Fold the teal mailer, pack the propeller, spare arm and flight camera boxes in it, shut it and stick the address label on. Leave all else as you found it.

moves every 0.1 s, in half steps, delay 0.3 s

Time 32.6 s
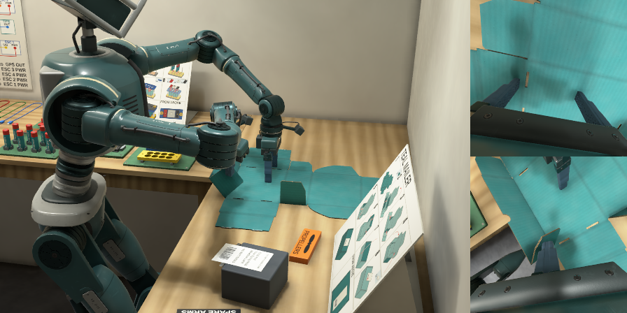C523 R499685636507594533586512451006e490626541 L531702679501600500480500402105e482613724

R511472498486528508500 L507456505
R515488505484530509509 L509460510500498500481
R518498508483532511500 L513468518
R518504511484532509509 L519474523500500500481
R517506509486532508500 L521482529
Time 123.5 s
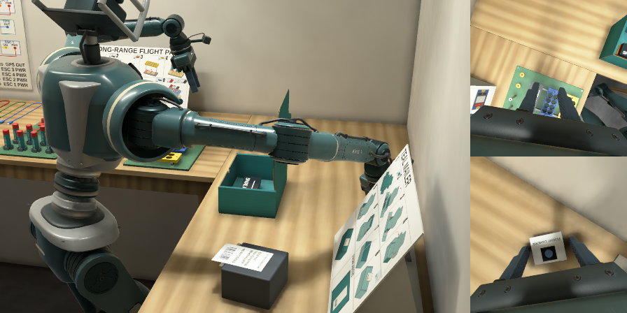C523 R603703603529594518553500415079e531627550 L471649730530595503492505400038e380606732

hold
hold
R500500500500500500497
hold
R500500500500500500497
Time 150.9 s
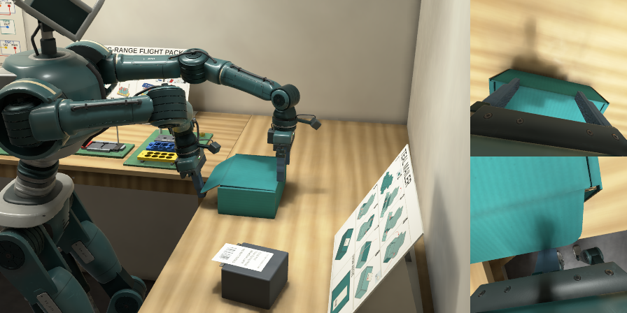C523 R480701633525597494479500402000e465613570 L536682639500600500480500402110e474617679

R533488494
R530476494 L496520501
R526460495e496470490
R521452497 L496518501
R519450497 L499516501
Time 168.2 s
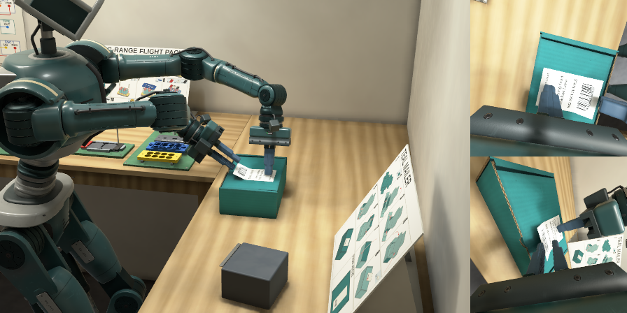C523 R502676637580557483556418488016e464618576 L525682633495597474402500519000e473620697

R495504442e501488448
R500508443e499488452
R505512452e497494462
R513520469
R519528488
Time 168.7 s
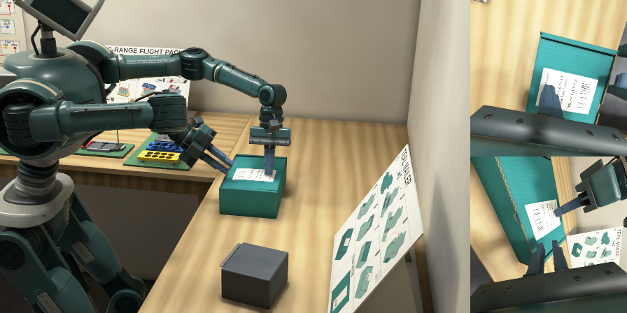C523 R499676623581557483556418488016e465615564 L525682633495597474402500519000e473620697

R516528496
R507528499
R503520500
R503524500500500503500 L500516500
hold
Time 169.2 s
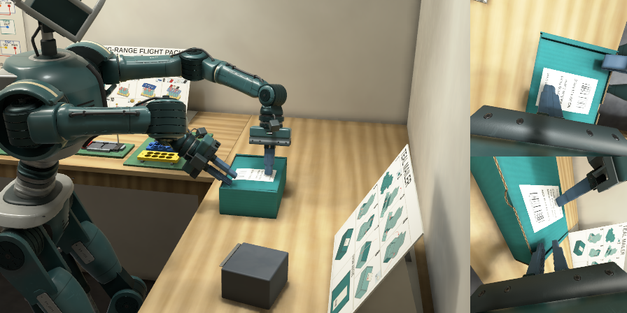C523 R501682619581556483555417488015e465618561 L526682633495597474402500519000e473621697

L500514500
L494514503
L484514504
L473516506e493492522
L466514507500502503500e493492528
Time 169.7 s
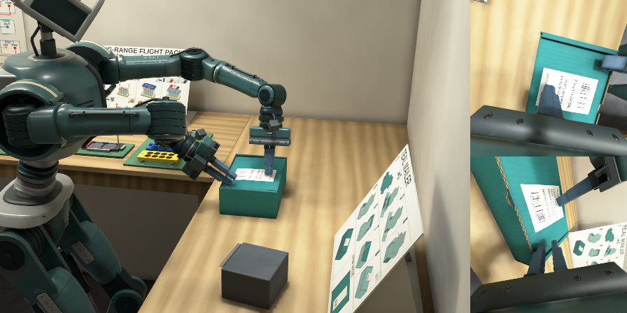C523 R501682619581556483554417488014e465618562 L525682633496597474402501519000e473621697

L463514510
L463514510
L460514510
L461514508
L461514508
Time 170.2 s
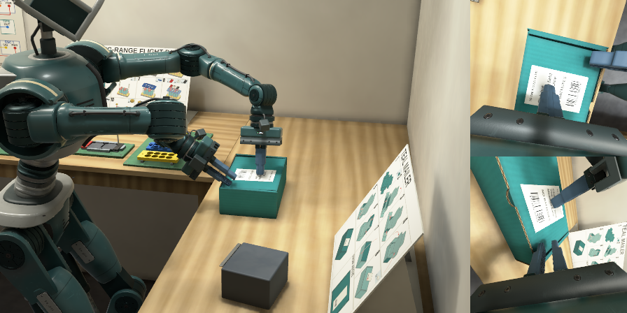C523 R501682619581556483555417488014e465618562 L518682635497597474402502520000e471619704

L461514508
L461514508
L463514510
L469512507
L476512506e495496510
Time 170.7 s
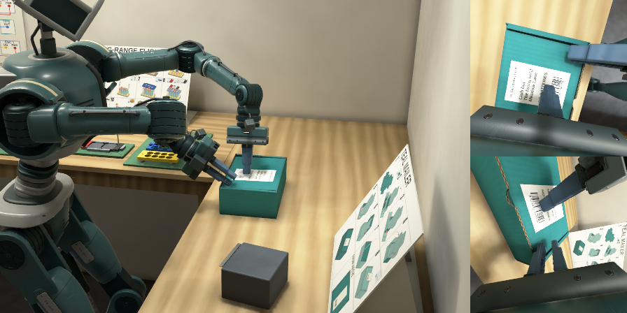C523 R501682619581556483555417488014e465618562 L509683637497597474402502520000e468618711

L484512504
L491512502
hold
hold
R503500500501500504506 L499498501501500504510
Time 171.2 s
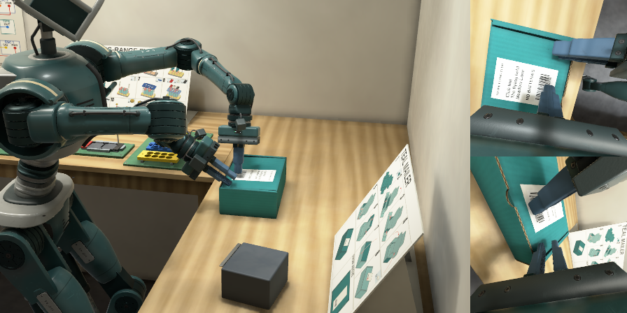C523 R501682619581556483555417488014e465618562 L504683638496597474402502520000e467617714

R503474497501500504517 L499482501501500504518
R495442483 L501458504
R484418465500500500517 L500440511500500500523
R477420442e482442436 L502436528
R475434428500500500514e474446424 L505442547500500500517
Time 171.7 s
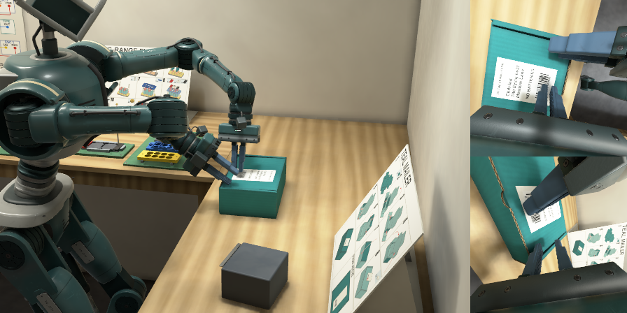C523 R501676618580557483556418488031e464614558 L504679638495597475402500520016e466615715

R474440421e465452415 L506444563
R474442424500500500509 L505446571500500500516
R479452438 L505446577e466480545
R485468454 L505448577501500501509e467478538
R492484477 L504458561
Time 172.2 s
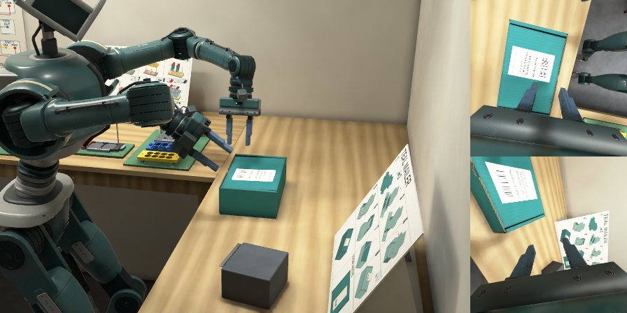C523 R494657599580558484556418488060e456601538 L505662652495597474402500520051e460609724

L504472543
L503486521
R500502500
L500500500
hold
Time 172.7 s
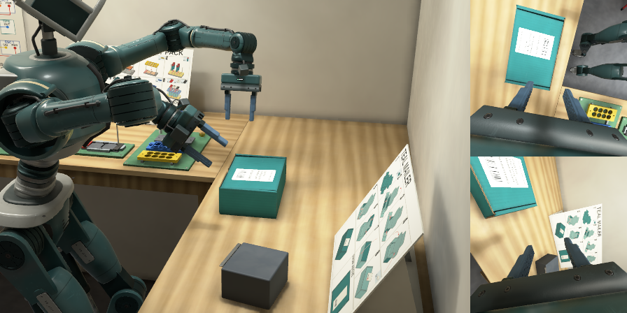C523 R492652593580558483556418488060e452598531 L506652666494597474402500520060e454606731

hold
hold
hold
hold
hold
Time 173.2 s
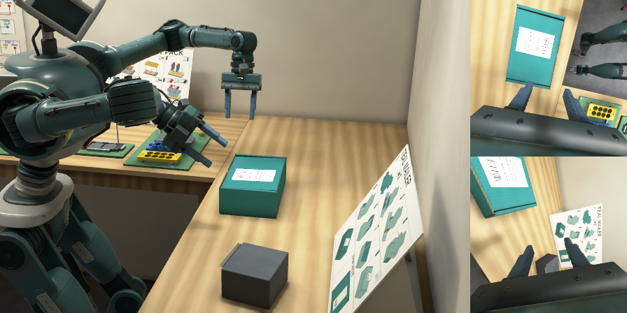C523 R492652593580558483556418488060e452598531 L506652666494597475402500520060e454606731

hold
hold
hold
hold
hold
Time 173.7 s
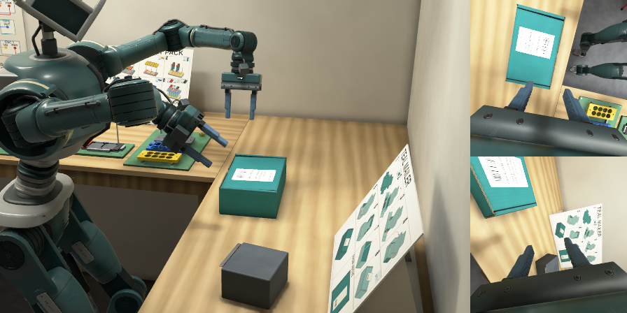C523 R492652593580558483556418488060e452598531 L506652666494597475402500520060e454606731

done
